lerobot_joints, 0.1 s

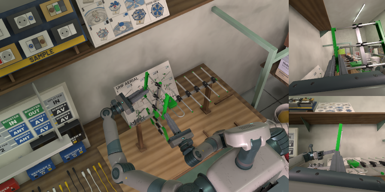R joints 39 2 -79 129 -66 -98 -119, 528 48 374, 97 -4 26, 0 -99 -17, 0. L joints 56 22 -36 64 138 -69 -76, 744 44 377, 0 -98 18, -100 0 1, 12. Torso joints 752. Base. Camera -243 571 1666, 57 -30 -77, -53 -85 -6
{"right_j1.pos": 38.8, "right_j2.pos": 2.2, "right_j3.pos": -78.8, "right_j4.pos": 129.5, "right_j5.pos": -65.8, "right_j6.pos": -98.1, "right_j7.pos": -118.9, "right_grip.pos": 0, "left_j1.pos": 56.4, "left_j2.pos": 22.2, "left_j3.pos": -35.5, "left_j4.pos": 63.6, "left_j5.pos": 138.0, "left_j6.pos": -69.3, "left_j7.pos": -76.4, "left_grip.pos": 9, "t1.pos": 751.9, "forward.pos": 0.0, "left.pos": 0.0, "turn_left.pos": 0.0}

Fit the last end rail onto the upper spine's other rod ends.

{"right_j1.pos": 38.8, "right_j2.pos": 2.2, "right_j3.pos": -78.7, "right_j4.pos": 129.4, "right_j5.pos": -65.7, "right_j6.pos": -98.1, "right_j7.pos": -118.9, "right_grip.pos": 0, "left_j1.pos": 55.7, "left_j2.pos": 22.7, "left_j3.pos": -35.3, "left_j4.pos": 65.2, "left_j5.pos": 138.0, "left_j6.pos": -68.6, "left_j7.pos": -75.8, "left_grip.pos": 0, "t1.pos": 751.8, "forward.pos": -0.1, "left.pos": 0.1, "turn_left.pos": 0.0}
